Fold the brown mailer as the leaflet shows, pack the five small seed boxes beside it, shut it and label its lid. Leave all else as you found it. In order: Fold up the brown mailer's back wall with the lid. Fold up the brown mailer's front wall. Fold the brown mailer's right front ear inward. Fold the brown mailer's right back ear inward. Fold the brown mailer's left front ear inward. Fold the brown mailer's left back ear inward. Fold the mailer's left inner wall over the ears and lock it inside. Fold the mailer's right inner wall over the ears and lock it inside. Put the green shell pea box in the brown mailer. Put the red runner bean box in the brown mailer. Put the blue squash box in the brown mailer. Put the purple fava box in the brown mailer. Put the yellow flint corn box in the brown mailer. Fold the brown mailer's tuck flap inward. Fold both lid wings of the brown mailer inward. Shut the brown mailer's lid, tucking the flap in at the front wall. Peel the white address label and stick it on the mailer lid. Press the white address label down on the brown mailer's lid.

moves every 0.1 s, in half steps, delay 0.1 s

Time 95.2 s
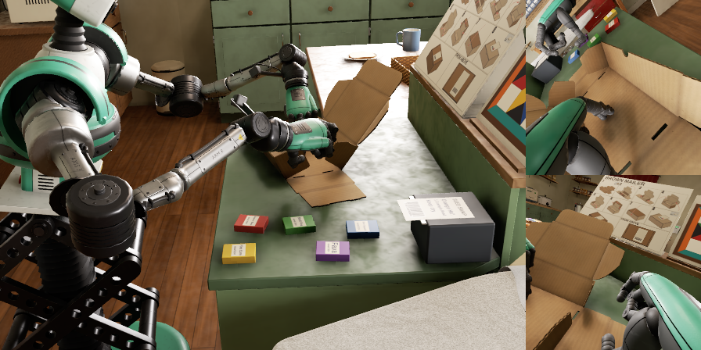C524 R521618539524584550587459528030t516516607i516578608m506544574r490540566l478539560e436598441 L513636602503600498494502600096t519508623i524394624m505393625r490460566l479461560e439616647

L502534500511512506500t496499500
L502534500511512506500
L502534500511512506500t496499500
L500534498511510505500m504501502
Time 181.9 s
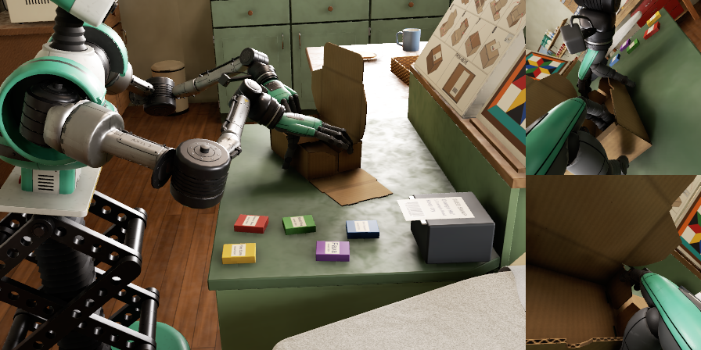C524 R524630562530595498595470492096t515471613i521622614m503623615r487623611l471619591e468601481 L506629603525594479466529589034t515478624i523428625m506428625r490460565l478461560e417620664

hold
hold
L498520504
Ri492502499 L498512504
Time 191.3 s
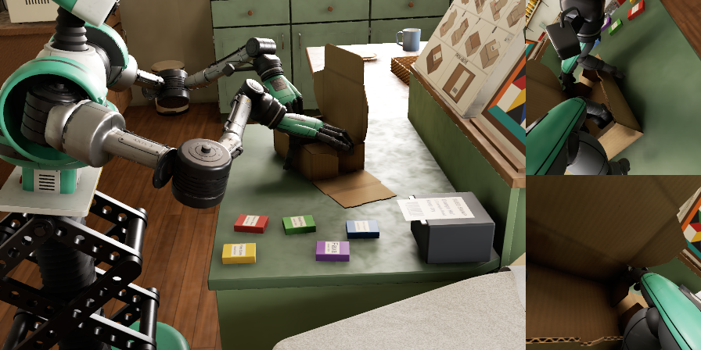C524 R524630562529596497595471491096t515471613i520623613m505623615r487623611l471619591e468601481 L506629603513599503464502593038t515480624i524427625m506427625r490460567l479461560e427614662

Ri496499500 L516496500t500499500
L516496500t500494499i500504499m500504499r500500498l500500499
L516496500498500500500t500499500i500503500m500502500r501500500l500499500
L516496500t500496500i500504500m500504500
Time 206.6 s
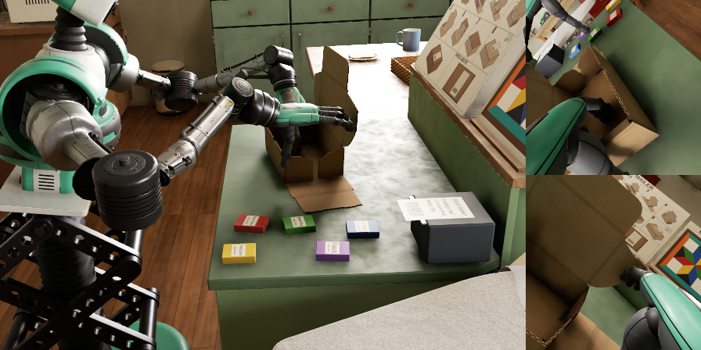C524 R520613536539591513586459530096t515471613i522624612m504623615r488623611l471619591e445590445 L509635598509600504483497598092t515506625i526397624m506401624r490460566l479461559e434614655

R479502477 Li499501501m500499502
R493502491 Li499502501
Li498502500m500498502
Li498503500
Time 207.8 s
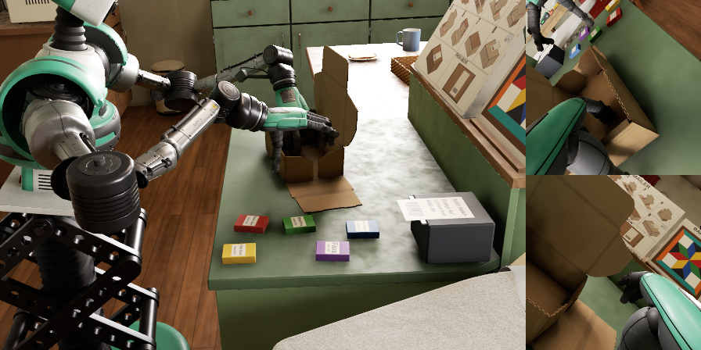C524 R515613531538591513586459530096t515479619i517614620m505572611r488580615l473598604e439588440 L509635598509600504483497598090t515506625i523400625m506401625r490460566l479461559e434614655

Rt500505502m501493485r501488470l503475458
Rm501498493r501498491l501496480
Rm500499495r500500498 Li501500500
R506502499500494502500t500502501i500497501r500500498l501500498 Li501499500m500495501
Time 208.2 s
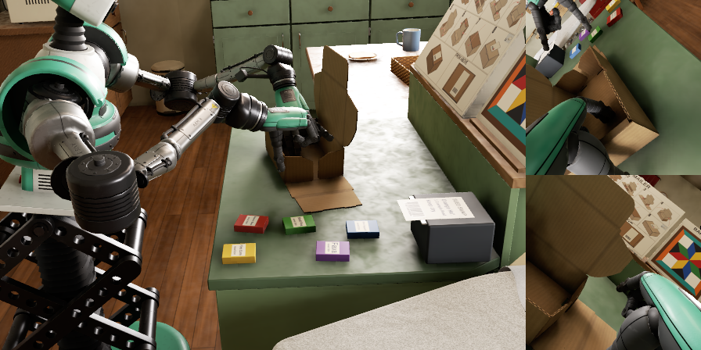C524 R515613532538591513586459530072t516488623i515606624m506545578r490540568l478539563e439588440 L509635598509599504483497598090t515506625i523401626m507401626r490460566l479461559e434614655

R513504494496482503500t500502501r500500498l500501497 L500528502
R517504490496472503500t500504501i500496501l500500497 L500530500
R520506488496468503500i500497501 L500532500m500494501
R522506489495466505500t500503501i500496501
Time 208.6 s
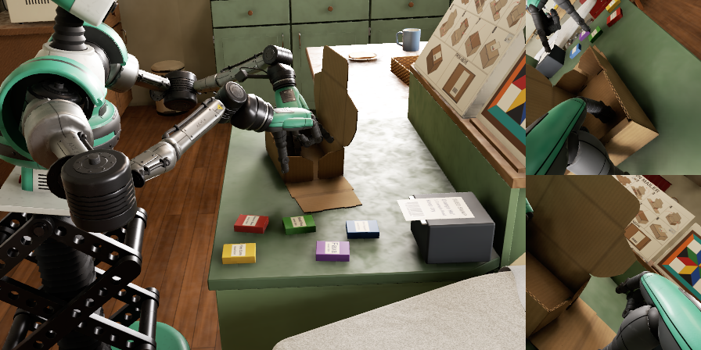C524 R516613531535592515583462540068t515490624i515603625m506544575r490540566l478539560e437586439 L509635598509599504483498598090t515506625i524400626m507401626r490460566l479461559e434614655

R524506489493466505500t500503501i500495501 L500532502m500494501
R524504487494468503500t500512503i500486503m500500498r500500498l501500498e506488503 Li500499499
R524506489494468503500t500502500i500498500m501500500r500500499l501500500 L500532500
R524506489495468505500t500500499i500500499 Lm500494501
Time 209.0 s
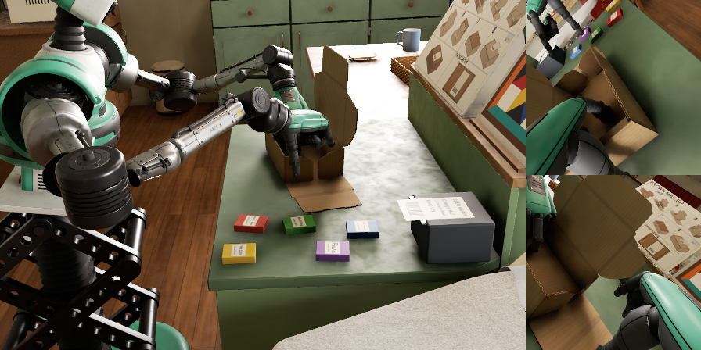C524 R519614529528594518572467561058t516496625i515595627m506544574r490540566l479539559e437584439 L509635598510599503483498599091t515506625i524400625m506401625r490460566l479461559e434614655

R523506491495466505500m500500501r500500501l500500501 Lm500493501
R523506491493466505500t500503499i500499499
R521508491493468505500t500501499i500497499
R521508491493468505500t500505499i500496499
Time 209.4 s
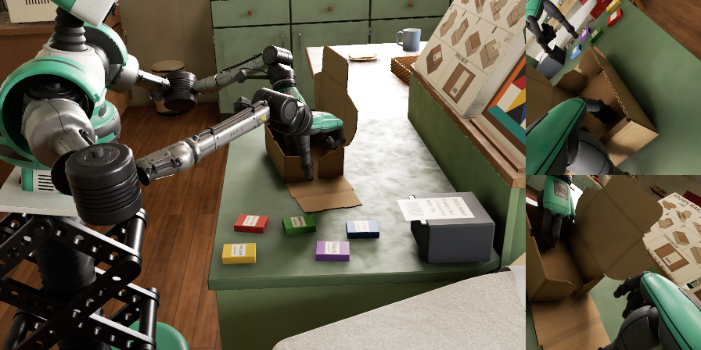C524 R523615527520596520556472578056t516498625i515594626m506544575r490540566l479539559e440585441 L509635598510599503483498599091t515506625i524400625m506401625r490460566l479461559e434614655

R524508489494466503500t499504500i499495496 Lm500492501
R523510491494466503500t499504499i499494493 Li500500501
R521512491493466505500t500505494i500496493
R521514491493466505500t500505492i500496492
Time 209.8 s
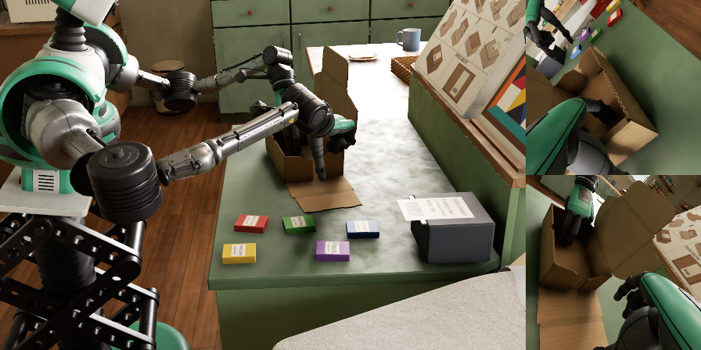C524 R526616525513597519536477590047t515503624i515586621m506544575r490540566l479539559e447587446 L509635598510599503483498599091t515506625i524400625m506401625r490460566l479461559e434614655

R524514489493468505500t500504493
R524516489493468505500t500505491i501496493e539498539
R522522489491468505500t500506492e539496543 Lm500492500
R520538486494470503500t501505492i501498495e533504541 Li500499499r499501500
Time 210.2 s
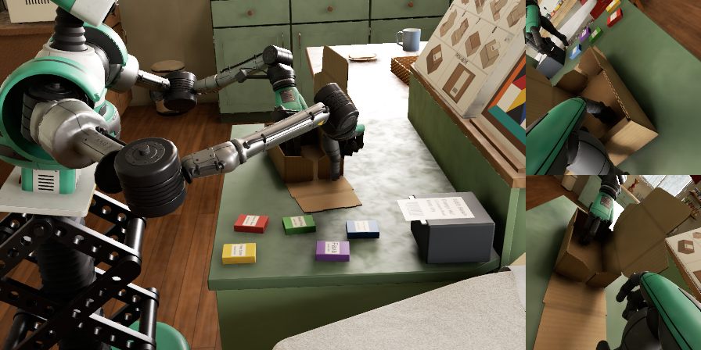C524 R530618523504598517514482597037t515510615i515581612m506544575r490540566l479539559e455588453 L509635598509600503483498599091t515506625i524400626m506400625r490459566l479461559e434614655

R517566480496478503500t500506500i501494499m500500499r500500499l500500499e522516531 Lm500491500
R513578479496486503500t500499500i500499499m500500499r500501500l501500500
R510548487t500500498m500499500
R506516497t500499497m500500501l500500501
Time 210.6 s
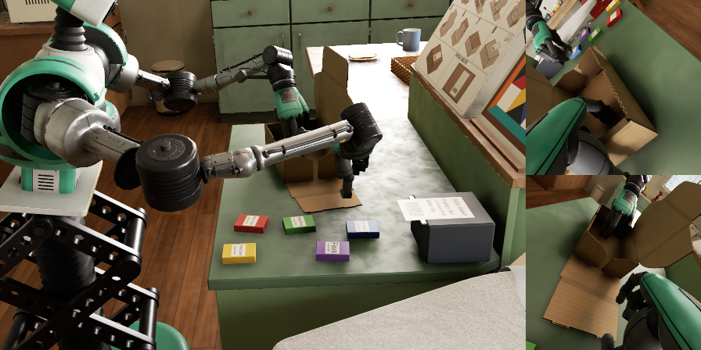C524 R532629519499599514497486599029t516516610i516576608m506544574r490540566l479539559e460591460 L509635598509600504483498599091t515506625i523400625m506400625r489460566l478461559e434614655

Lr501500500
hold
R502512500r500499500
R497534506500502500500 Lm501491501r500500501
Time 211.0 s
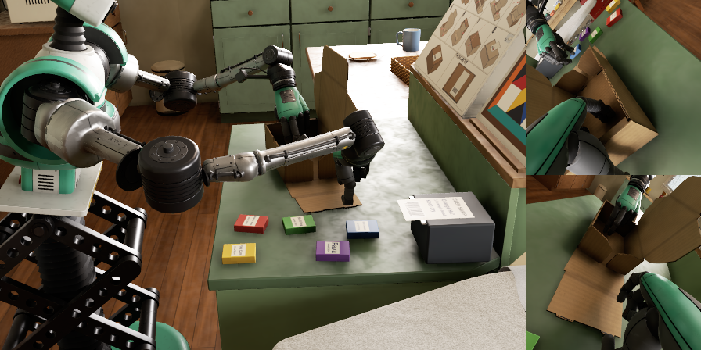C524 R532631519499599513497487599030t516516607i516578608m506544575r490541566l479539560e460591461 L509635599509600504483498599091t515506625i524399625m506400625r490460566l478461559e434614655

R495548509 Li500501501
R497544506
R502532502 Lm500490501
hold
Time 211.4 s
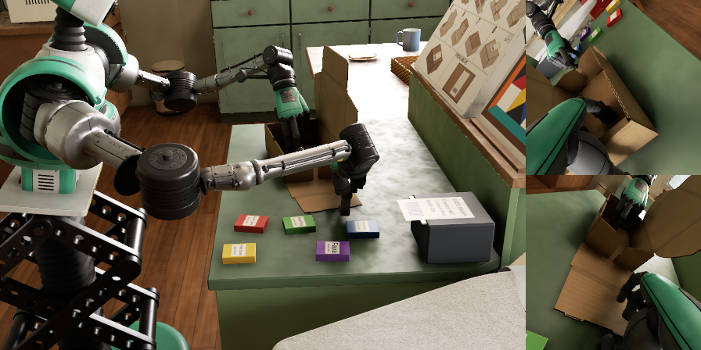C524 R531638520500599513497487599030t516516607i516578608m506544575r490540566l478539560e459594460 L509635599509600503483498599091t515506625i524400626m506400625r490459566l479461559e434614655

hold
R504518501502500502500 Lr500501500
Li501500499
R504518502 Lm501490500
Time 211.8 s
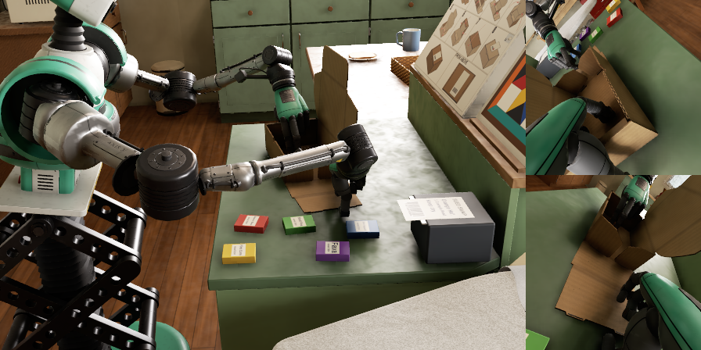C524 R531638520501599513498487599030t515516607i516578608m506544575r490540566l478539560e458594460 L509635598510599504483498598091t515506625i523400626m506400625r490460566l479461559e434614655

R503514508t501499501
R500512514
R500508518 Lm501489501
R500506516t501499500
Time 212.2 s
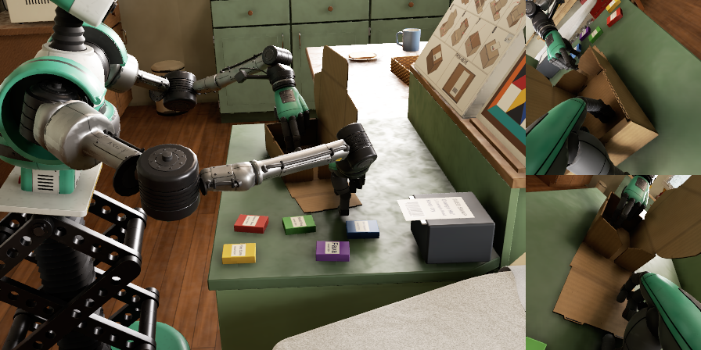C524 R531638521501599513498487599030t515516607i516578608m506544575r490540566l478539560e459594460 L509635598510599504483498598091t515506625i524400625m506401625r490460566l479461559e434614655

Li500501501
hold
hold
Lm501488500
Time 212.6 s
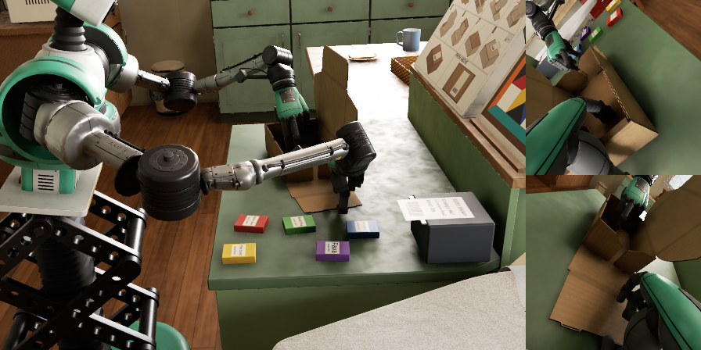C524 R531638523500599513498487599031t516515607i516578608m506544575r490540566l478539560e459595460 L509635598510599504483498598091t515506625i524400626m507400625r490460566l479461559e434614655

Rt501501500
R503504504
R503500504
R501496506
R501492506
R501488506t501502499 Li499500500m500487500
R503484508
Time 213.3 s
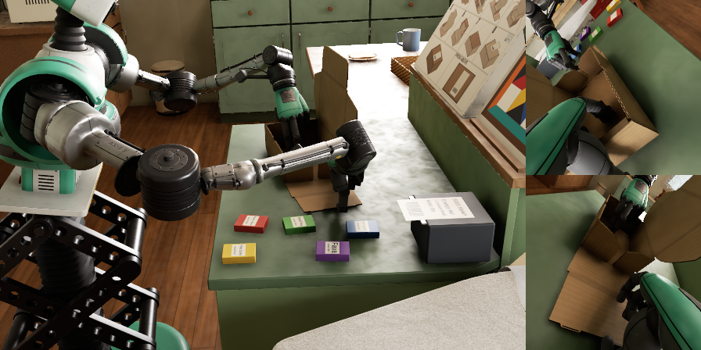C524 R530637523500599513498487599032t516514608i516578608m506544575r490540566l478539560e459594460 L509635598510599504483498598091t515506625i524400626m507401625r490460566l479461559e434614655

R503480510t502503498
R500476516
R499474522t501504498e504484501
R499474526
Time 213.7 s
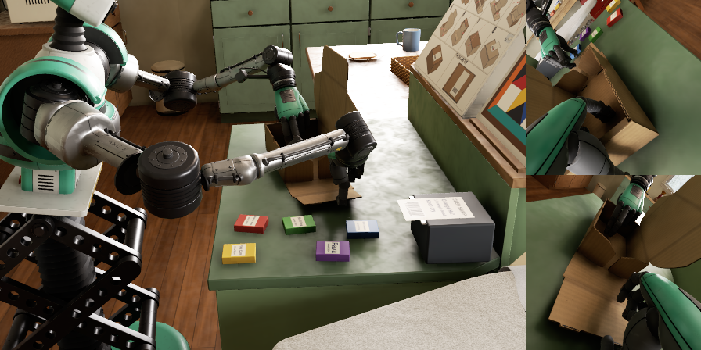C524 R530632524500599513498487599032t516514608i516578608m506544575r490540566l478539560e459593460 L509635598510599504483498599091t515506625i524400626m507401625r490460566l479461559e434614655

R496476532t501504498
R495480536t501504498 Lm500486499
R495482536
R499486524
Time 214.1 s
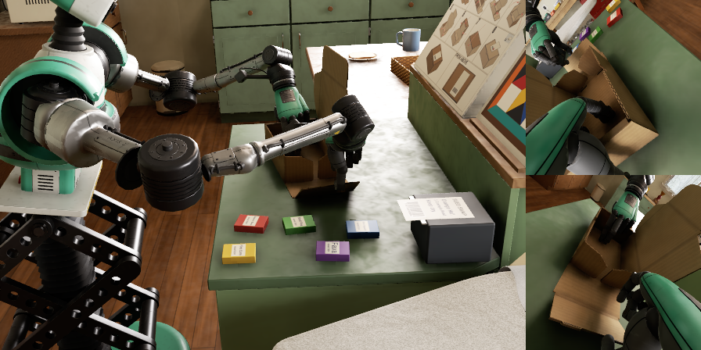C524 R530626527500599513498487599030t516515607i516578608m506544575r490540566l478539560e460590461 L509635598510599504483498598091t515506625i524400626m506401625r490460566l479461559e434614655

R504488497 Lm500486499
R510494469
R514510455t500498501 Li500501500
R514530457t499497501 Li500502500
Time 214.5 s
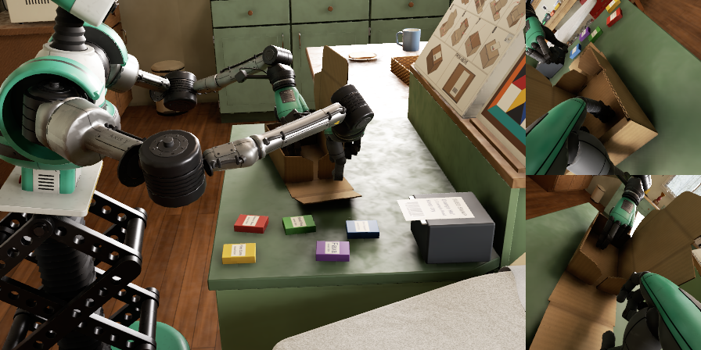C524 R529623528500599513497487599027t517519606i516578608m506544575r490540566l478539560e460589461 L509635599509599504483498599092t515506625i523399625m506400625r490459566l479461559e434614655

R510544467
R509552477
R505556491 Lm500486500
R504550501e498510500
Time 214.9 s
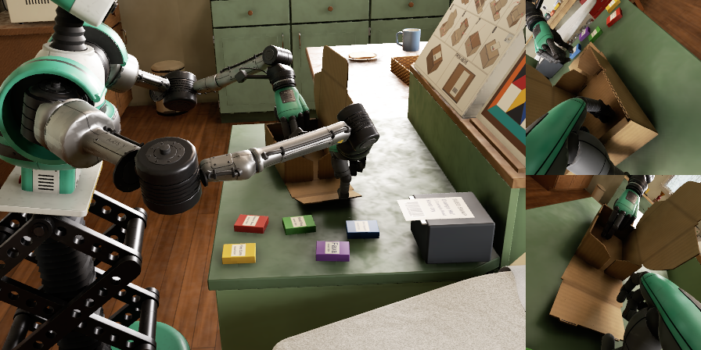C524 R531630520500599514498486599030t516516607i516578608m506544575r490540566l478539560e459592459 L509635599509599504483498599091t515506625i523399625m506400625r490460566l479461559e434614655

R504530502
Li500503501
hold
hold
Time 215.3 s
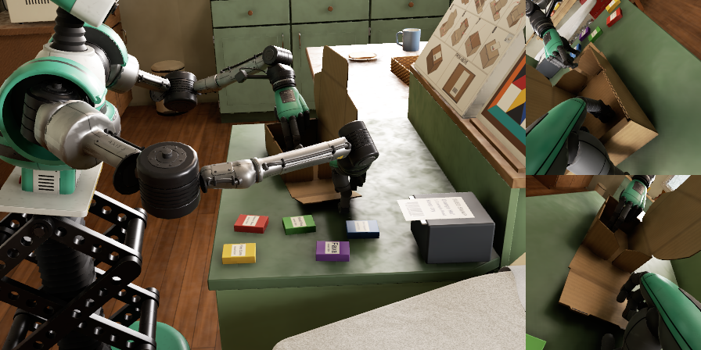C524 R531636520500599514498486599030t516516607i516578608m506544575r490540566l478539560e459593459 L509635598510599504483498599091t515506625i523399625m506400625r490460566l479461559e434614655

R504504501
hold
R504506502 Lm501485500
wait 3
R500510512 Lm500485499
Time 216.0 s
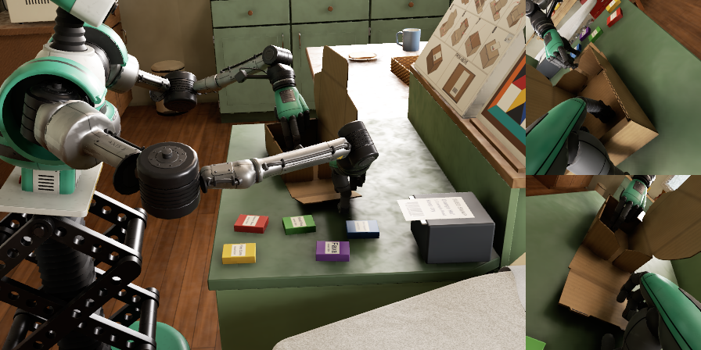C524 R531636521500599514498486599030t516516607i516578608m506544575r490540566l478539560e459593460 L509635598510599504483498598091t515506625i524400625m507400625r490460566l479461559e434614655

R495514524500502500500
R492510531
R496498532 Lm500484499
R498482532504500501500 Li500503501
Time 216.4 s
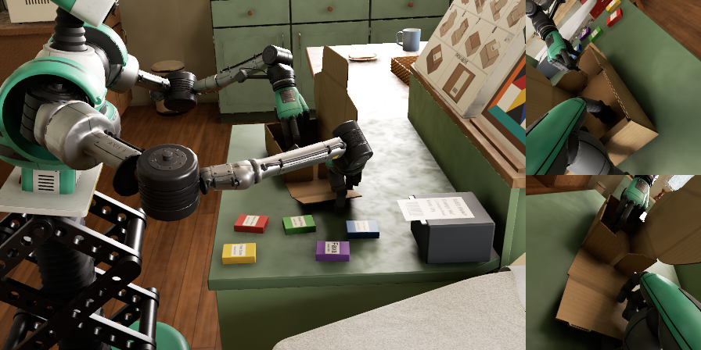C524 R529638526500599513499487599030t516516607i516578608m506544575r490540566l478539560e458594460 L509635599510599504483498598091t515506625i524400625m506400625r490460566l479461559e434614655

R501468526
R501460522506500501500
R499458522506500501500
R499460522506500501500
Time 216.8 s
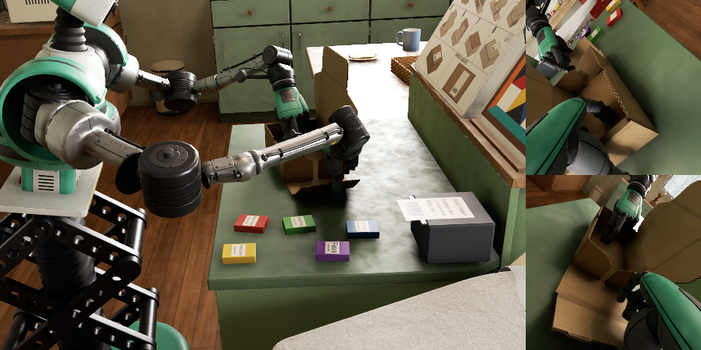C524 R528630531500599517499483599030t516516607i516578608m506544575r490540566l478539560e459593460 L509635599510599504483498598091t515506625i524400626m506399625r490460566l479461559e434614655

R499460522506500501500
R499462526508500503500
R498464530508500503500e507486507
R500468534506500501500
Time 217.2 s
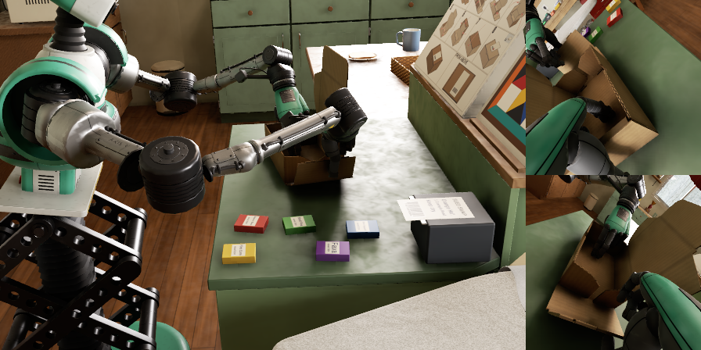C524 R527622536500598521499479598030t516515607i516578608m506544575r490540566l478539560e460592461 L509635599509599504483498598091t515506625i524400626m506399625r490460566l479461559e434614655

R497468536506500499500 Li500503500
R497474538506500501500 Lm500486499
R497480540506500501500
R497484542506500501500 Lm500488499r500500501
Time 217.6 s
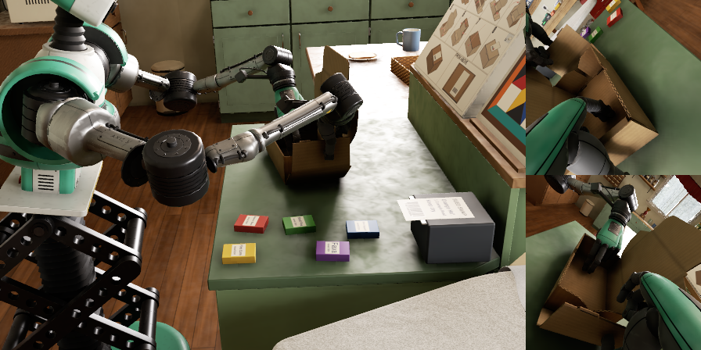C524 R526615544500597525499475597031t516515607i516578608m506544575r490540566l478539560e462590463 L509635598509599504483498598092t515506625i524400625m506397625r490460566l479461559e434614655

R497486542506500501500
R498494532506500501500r500500499 Li501503501m500491500
R501502520 Li501502501m500505501
R502506512t500502499 Lm500512501
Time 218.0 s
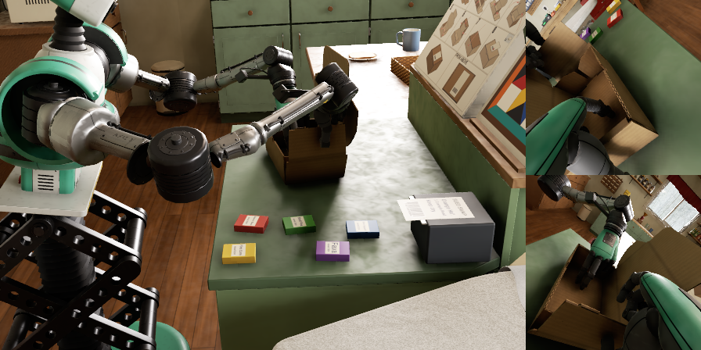C524 R524611551500596528498472596032t516514607i516578608m506544575r490541566l478539560e463589465 L509635598509600503483499599096t515506625i523401625m506387625r490460567l479461559e434614655

R503506510504502502500 Li502502501m500511501r500500499
R503506510t500502499 Lm500509500
Rt500502499r500499500 Li502501501m500508500
R507514491500500502500 Li502501500m500507500
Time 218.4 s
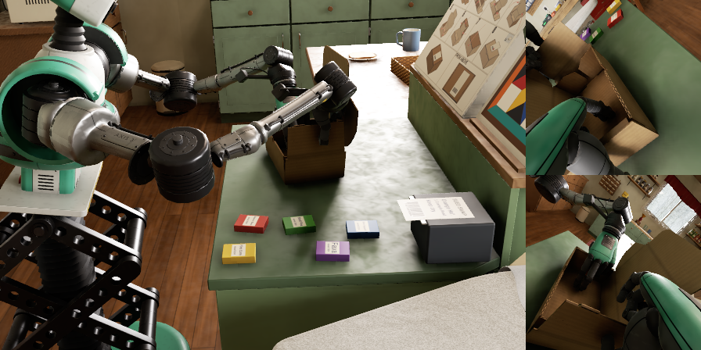C524 R524611553500596530498470596031t516515607i516578608m506544575r490541566l478539560e464590466 L509635598509600503483499599091t515506625i523401626m506398625r490460566l479461559e434614655

R510520471496500501500t500502499 Li502501500
R514524457 Li502501500
R514524457496500501500r500499500e490496483
R513528459494500501500 Lm501502501
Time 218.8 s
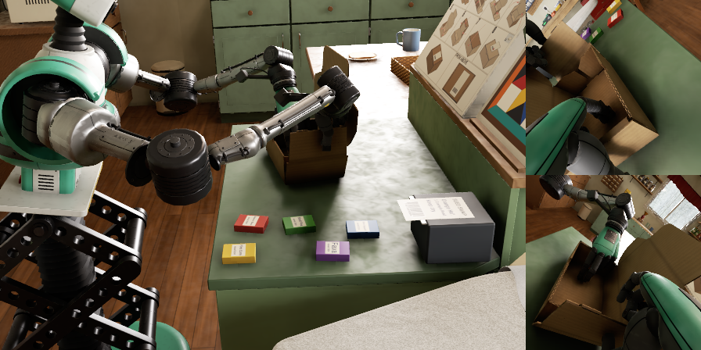C524 R525613547500596528498472596029t516517607i516578608m506544575r490540566l478539560e463590465 L509635598509600503483499599090t515506625i523401625m506401625r490460566l479461559e434614655

R513526459494502501500 Lm501501501
R512518455496500501500 Li502500501
R513506447498500500500t500499501 Li502500500
R516492440500502500500 Lm500501501
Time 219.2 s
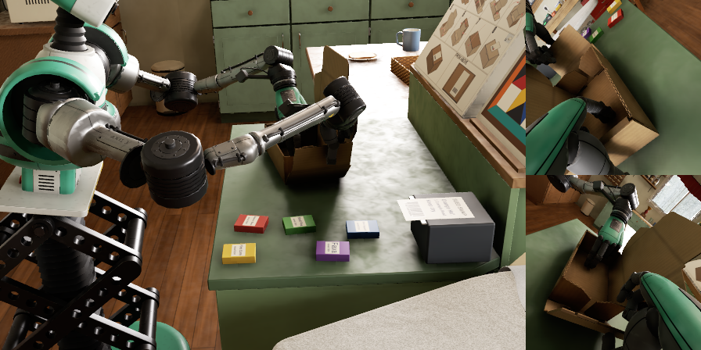C524 R527617538500597524498476597029t516517606i516578608m506544575r490540566l478539560e461590462 L509635598509600503483499599090t515506625i524401626m507401625r490460566l479461559e434614655

R515480433502506500500r500501500 Li502499499m500501501r500500501
R511478429508516501500t500499500 Li501498498m500500501
R507482430512524500500 Li501496497m500499501
R504492454510520499500 Lm500499502
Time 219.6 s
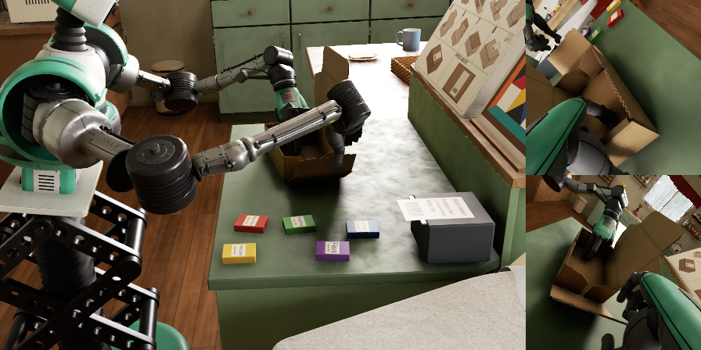C524 R529613524502596528506472596030t516516607i516578608m506544575r490540566l478539560e457589456 L509635598509600503483498599089t515506625i524402627m507402625r490460566l479461559e434614655

R504498482504508501500 Li501497496m500499501
hold
Li501498499m500498502
Li500500501m500497503
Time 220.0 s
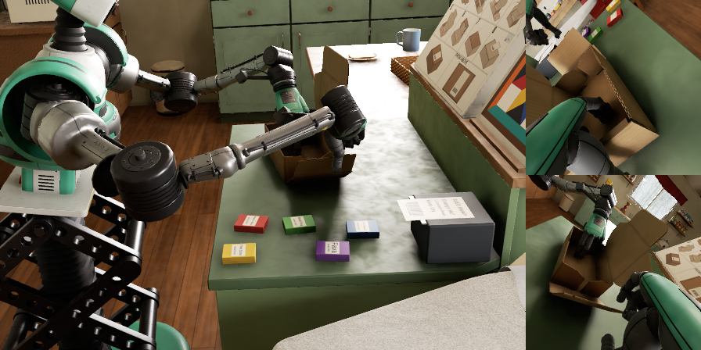C524 R529612520504595531512469594030t516516607i516578608m506544575r490540566l478539560e452589451 L509635598509600503483498599091t515506625i525398623m506402624r490460567l479461559e434615655

Rt501498504i500504506m500500504 Li499501502
Rt502491512i501512514m499503521 Li499502502m500496503
Rt501482515i504521515m499525541 Li499502502
Rt497478511i506520509m500549542 Li499503502
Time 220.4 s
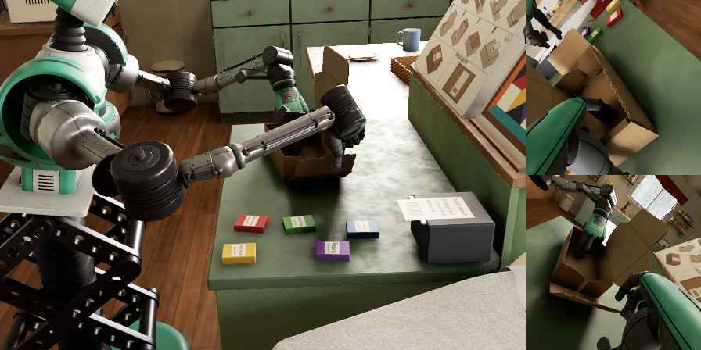C524 R529612520504595531512469594042t518509616i516588619m505544591r490540566l478539560e452589451 L509635598509599503483498599091t515506625i524398625m506402625r490460567l479461559e434615655

Rt499484504i506513502m501556525 Li499503501m501495503
Rt499491500i504505500m501534507
Rm501517500
Lm501494502
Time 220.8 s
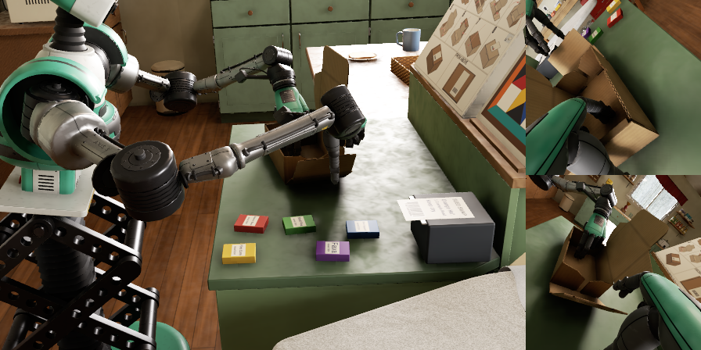C524 R529612520504595531512469594096t516489623i523606624m506602625r490540566l478539560e453589451 L509635598510599503483498599090t515506625i524400626m506402626r490460567l479461559e434615655

R504504499t499502501i500498501m500501500
R503506492500500498500m500498500 Lm500493501
R502508486502502496500t500504501i500495501e486496486
R500508484502502496500t500505501i500496501m500498500 Lm500493501
